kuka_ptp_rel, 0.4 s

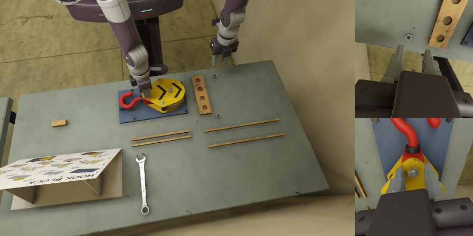R joints -34 39 39 87 0 15 114, 362 16 105, 0 0 -100, -98 -18 0, 35. L joints 34 34 27 120 -18 -1 -15, 291 345 144, 1 0 -100, 3 -100 0, 35. Torso joints 887. Base. Camera 812 81 816, -39 6 -92, 16 99 0

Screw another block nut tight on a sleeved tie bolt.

R: PTP_REL {A1 3.67, A2 -5.88, A3 2.41, A4 6.59, A5 -0.47, A6 -3.36, A7 -11.10}
L: PTP_REL {A1 -5.90, A2 13.48, A3 -13.06, A4 -3.14, A5 16.01, A6 2.65, A7 0.32}
